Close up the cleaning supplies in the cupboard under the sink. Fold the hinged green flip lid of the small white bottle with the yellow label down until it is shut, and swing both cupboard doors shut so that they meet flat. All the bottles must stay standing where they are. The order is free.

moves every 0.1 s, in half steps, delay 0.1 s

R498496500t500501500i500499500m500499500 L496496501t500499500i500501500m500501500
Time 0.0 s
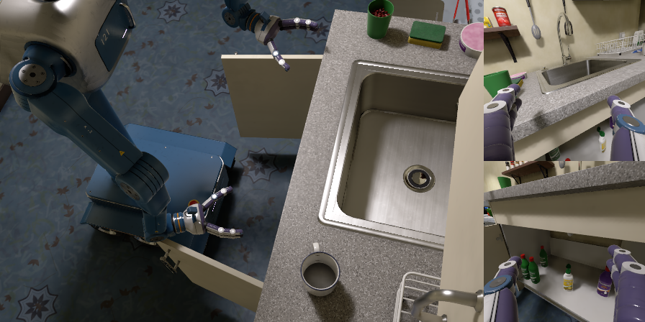C561 R454825382597510521522497402126t500425646i512574647m488574647e407739374 L511770489580506440440524423126t500575645i512426647m488426647e459685535

R501488504t500505500i500495500m500495500 L494500501t500495500i500505500m500505500
R506470509498500502500 L491500498503502504500
R515450517497500507500t500504500i500496500m500496500 L489500494503504507500t500495500i500505500m500505500
R522432522496500511500t500504500i500496500m500496500 L486500490506504509500t500496500i500504500m500504500
R527416527496500511500i500496500m500496500 L483502487506504511500t500496500i500505500m500505500
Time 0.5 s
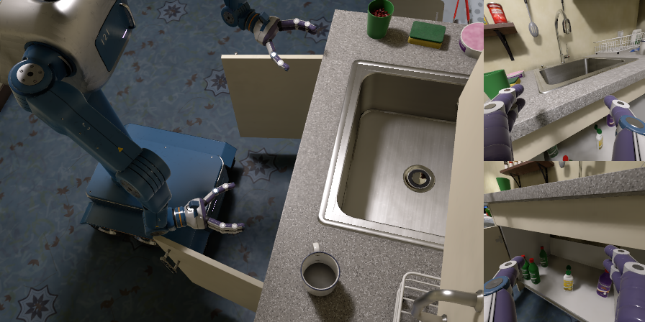C561 R457818384597514521521496402121t500430646i512568647m488568647e410732372 L509770487578510439438523425120t500569646i512432647m488432647e459684535

R532406529496500513500t500503500i500496500m500496500 L480502481509506515500i500504500m500504500
R532404531494500513500t500503500i500496500m500496500 L478502478509506517500t500497500i500504500m500504500
R532402531494500513500i500496500m500496500 L477502476511508516500i500504500m500504500
R532400531494500513500t500503499 L477502476512508518500t500497500i500504500m500504500
R534400530496500513500t500503499i500497499m500497499 L477502476514508520500t500497500i500504500m500504500
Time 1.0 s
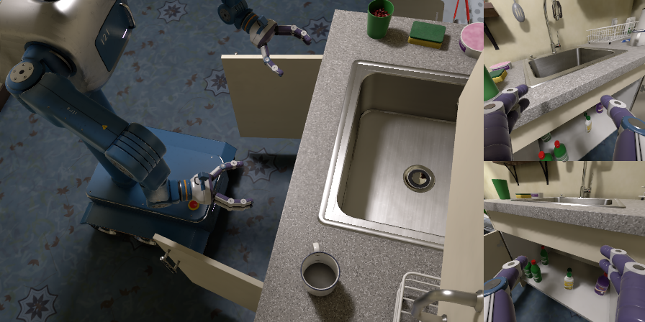C561 R466794392595527518521494402109t500435646i512562647m488562647e415702370 L505772481573526436431521430109t500564646i512439647m488439647e457677531

R532402531496500513500t500503500i500497500m500497500 L477502474514508520500t500497500i500504500m500504500
R532400531494500513500t500503500i500496500m500496500 L478504471513508518500t500497500i500504500m500504500
R532402531494500511500t500504500i500495500m500495500 L481502473512508518500t500502500i500504500m500504500
R534400530494498513500t500504500 L481502475513508518500i500504500m500504500
R532400531494498513500t500503500i500496500m500496500 L482502479513508516500i500504500m500504500
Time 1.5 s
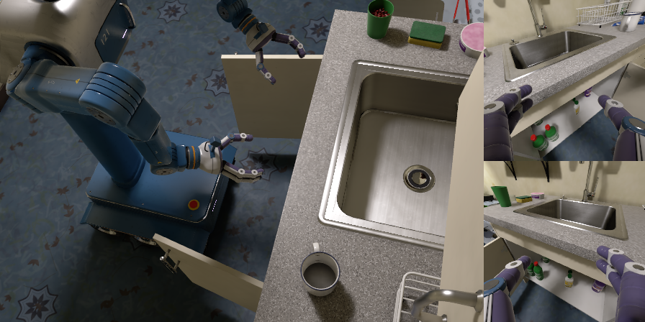C561 R476769400591539517521492403098t500441645i512556647m488556647e413668382 L500773474562545436424516437101t500562646i512444647m488444647e453667523

R532400529494500513500t500503500i500495500m500495500 L484502479510506512500i500504500m500504500
R530406529496500511500t500503500i500495500m500495500 L487500482508504511500i500504500m500504500
R527416525496500511500t500504500i500495500m500495500 L490500488506504509500i500505500m500505500
R520434521496498509500t500504500i500495500m500495500 L492500491505504505500i500505500m500505500
R515452515t500504500i500495500m500495500 L493500493505502503500i500505500m500505500
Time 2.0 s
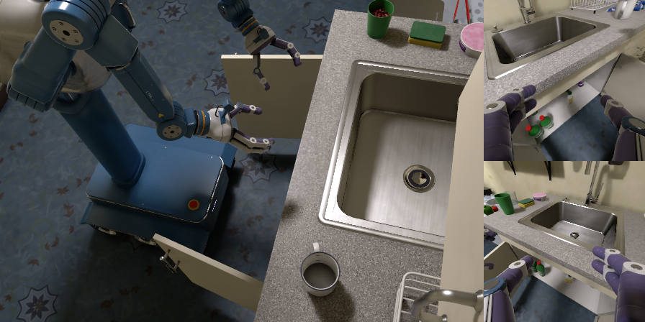C561 R483748406586548515522491403089t500445645i512550647m488550647e402642409 L497774469555555437420513441097t500564646i512449647m488449647e448661514

R506474509498500502500t500504500i500495500m500495500 Li500505500m500505500
R501488504t500504500i500495500m500495500 L495500497500500502500i500505500m500505500
Rt500504500i500495500m500495500 Li500505500m500505500
Rt500504500i500495500m500495500 Li500505500m500505500
Rt500504500i500495500m500495500 L496498501i500505500m500505500
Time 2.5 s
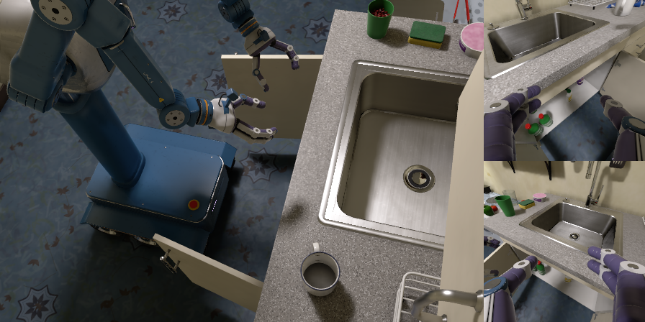C561 R485741408585551514522490403075t500451645i512543647m488543647e398638417 L497775468553558438419513442090t500564646i512457647m488457647e447660511

Rt500504500i500495500m500495500 Li500505500m500505500
R496498503t500504500i500495500m500495500 Li500505500m500505500
R495498505t500505500i500495500m500495500 L492496501i500505500m500505500
Rt500505500i500495500m500495500 L492496501i500505500m500505500
R495496505t500505500i500495500m500495500 Li500505500m500505500
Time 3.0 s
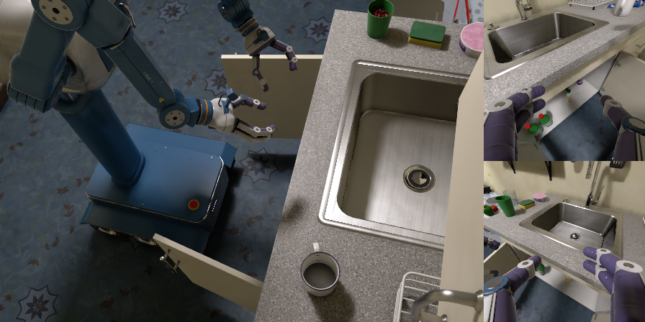C561 R485741408585551514522490403062t500457645i512536647m488536647e398638418 L496774468553558438419513442083t500564646i512464647m488464647e447660511

Rt500505500i500495500m500495500 Li500505500m500505500
Rt500505500i500495500m500495500 Li500505500m500505500
Rt500505500i500495500m500495500 Li500505500m500505500
Rt500505500i500495500m500495500 Li500505500m500505500
R496500503t500505500i500495500m500495500 Li500505500m500505500
